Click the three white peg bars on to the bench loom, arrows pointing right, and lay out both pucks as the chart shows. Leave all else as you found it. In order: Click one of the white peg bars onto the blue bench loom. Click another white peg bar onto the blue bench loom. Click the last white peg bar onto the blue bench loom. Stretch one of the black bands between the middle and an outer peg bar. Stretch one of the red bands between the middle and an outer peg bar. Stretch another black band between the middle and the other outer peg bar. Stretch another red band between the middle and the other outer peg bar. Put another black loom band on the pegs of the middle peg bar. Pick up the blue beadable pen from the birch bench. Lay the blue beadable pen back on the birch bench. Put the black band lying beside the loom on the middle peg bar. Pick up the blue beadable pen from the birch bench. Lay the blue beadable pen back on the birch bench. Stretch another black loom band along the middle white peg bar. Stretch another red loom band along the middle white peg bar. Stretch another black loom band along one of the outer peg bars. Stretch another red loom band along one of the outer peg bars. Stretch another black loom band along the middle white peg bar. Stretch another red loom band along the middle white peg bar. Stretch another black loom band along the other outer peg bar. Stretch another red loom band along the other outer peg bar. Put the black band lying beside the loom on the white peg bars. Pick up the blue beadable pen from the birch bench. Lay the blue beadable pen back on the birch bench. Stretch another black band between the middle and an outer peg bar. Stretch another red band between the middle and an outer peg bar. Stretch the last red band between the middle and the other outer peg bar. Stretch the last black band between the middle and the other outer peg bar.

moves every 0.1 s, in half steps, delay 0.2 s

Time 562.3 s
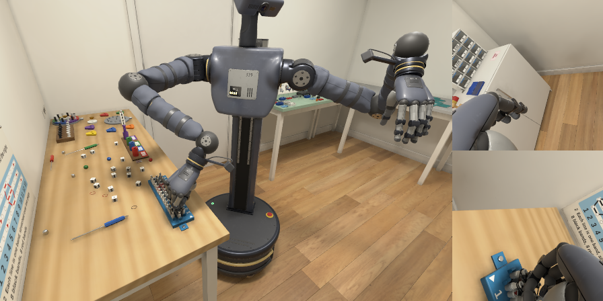C528 R468623386478597507453496412000t517541607i519551608m507544567r490542560l478540554e426541437 L614553387500600500525500597096t515512623i521394624m504394625r487393622l472396602e653558459

hold
R498500500502500500500
Rt500501499i500499499m500500502r500499501l501500501
R498502500502500498500t500498499i500503499m499501503r500500502l500500503
R498502500504500497500t500496500i499506500m499501504r500500502
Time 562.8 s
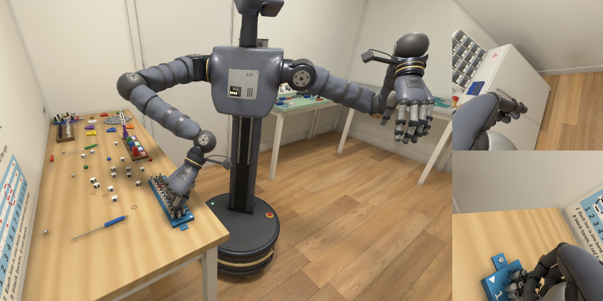C528 R468623386481598507453497412000t517541607i519551608m507544568r490541561l478540554e424542438 L614553387500600500525500597096t515512623i521394624m504394625r487393622l472396602e653558459

R498498500504500497500t500496500i499506500m500500502r500500502l500500503
R500494498t500496501i499504500m500500502r500500502
R499488496502500500500m500500502r500500502e502488498
R496482499t500499500r500500502l500499501e496482501
R475480507498502498500e476482515
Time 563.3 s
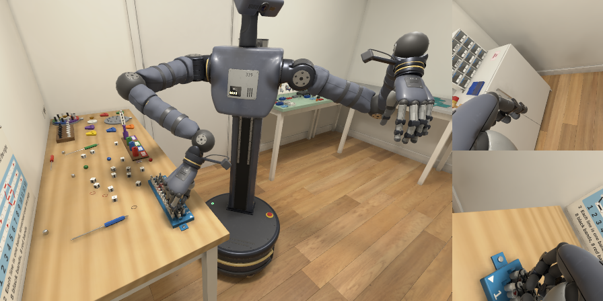C528 R468623386482598509453500412000t517536606i518558608m506545572r490541564l478540558e423541438 L613553387500600500525500597096t515512623i521394624m504394625r487393622l472396602e653558459

R448484518495504497500m500499501r500499501l501499501e457484530
R422490529493506497500r500499501
R407496535493508497500m500499501
R399498537493508497500
R401498536493508497500e432488575
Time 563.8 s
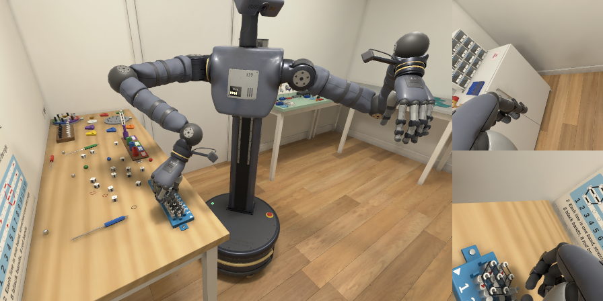C528 R453619391484599506449497414000t517536606i518558608m506544574r490540566l479539559e411537448 L614553387500600500525500597096t515512623i521394624m504394625r487393622l472396602e653558459

R405502536493508497500e441488576
R410506533493508497500e449494574
R414512530495508497500
R416516530497506496500
R418516529497506496500
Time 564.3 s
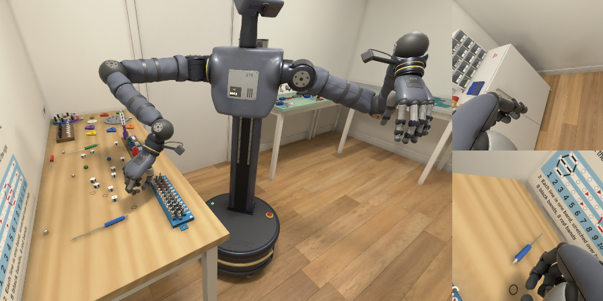C528 R428620399488599501443494418000t517536606i518558608m506544574r490540566l479539560e395536468 L614553387500600500525500597096t515512623i521394624m504394625r487393622l472396602e653558459

R418516527495506497500e473502566
R420516527495506495500e477500565
R420516527495506495500e481500562
R420518529495508497500e484512566
R418516529495508497500e487514563
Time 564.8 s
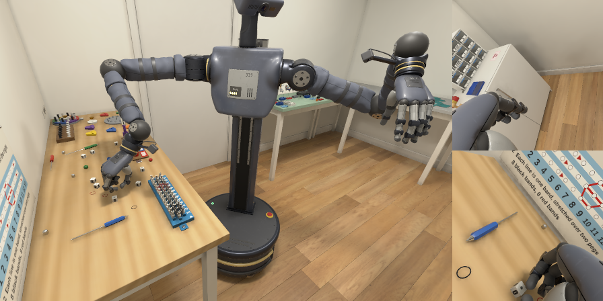C528 R407625407492600498438494422000t517536606i518558608m506544574r490540566l479539560e388536486 L614553387500600500525500597096t515512623i521394624m504394625r487393622l472396602e653558459

R420516529497506496500
R423514524495506497500
R440512519
R460508515498502498500
R481502508
